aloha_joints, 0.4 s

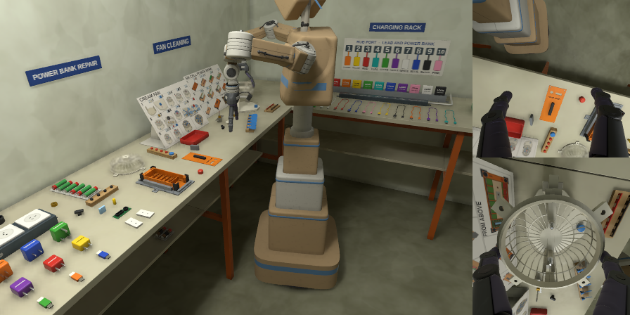R joints 107 55 -128 66 -70 23 -66, 410 -515 1012, 1 9 -100, -98 21 1, 126, tips 0 -84 140, 0 83 141. L joints 114 43 -116 128 -72 7 82, 314 277 1049, 1 0 -100, 0 100 0, 126, tips 0 75 146, 0 -74 147. Torso joints 617. Base. Camera 28 1648 1587, 18 -87 -46, -98 -18 -4
[1.989, 0.747, -2.024, 2.230, -1.255, 0.130, 1.435, 1.00, 0.000, 0.075, 0.146, 0.000, -0.074, 0.147, 1.866, 0.956, -2.232, 1.159, -1.216, 0.404, -1.148, 1.00, 0.000, -0.084, 0.140, 0.000, 0.083, 0.141, 0.617, 0.000, 0.000, 0.000]

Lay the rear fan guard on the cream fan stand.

[1.989, 0.747, -2.024, 2.230, -1.255, 0.130, 1.436, 1.00, 0.000, 0.075, 0.146, 0.000, -0.074, 0.147, 1.844, 0.950, -2.231, 1.152, -1.201, 0.392, -1.134, 1.00, 0.000, -0.069, 0.146, 0.000, 0.057, 0.149, 0.617, 0.000, 0.000, 0.000]
